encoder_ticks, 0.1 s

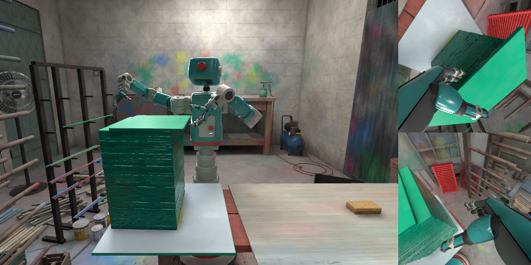R joints 90 136 -55 99 -58 79 -120, 170 -414 448, 54 58 -61, 41 -81 -41, 63, tips 10 -8 81, 14 69 82, 3 70 83, -8 70 80, -19 69 68. L joints 86 15 -48 83 87 -77 158, 421 -75 423, 16 -99 -3, -3 -3 100, 63, tips 10 8 81, 14 -68 83, 3 -70 83, -8 -70 80, -18 -69 68. Torso joints 226. Camera 1292 -44 549, -98 0 -22, 0 100 0
3077,3601,1421,3180,1392,2950,678,63,10,-8,81,14,69,82,3,70,83,-8,70,80,-19,69,68,3023,2221,1507,2992,3041,1172,3846,63,10,8,81,14,-68,83,3,-70,83,-8,-70,80,-18,-69,68,226

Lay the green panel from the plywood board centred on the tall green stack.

3077,3601,1421,3180,1392,2950,678,63,10,-8,81,14,69,82,3,70,83,-8,70,80,-19,69,68,3111,2176,1477,2910,3046,1088,3851,63,10,8,81,14,-69,83,3,-69,83,-9,-70,80,-18,-69,68,226
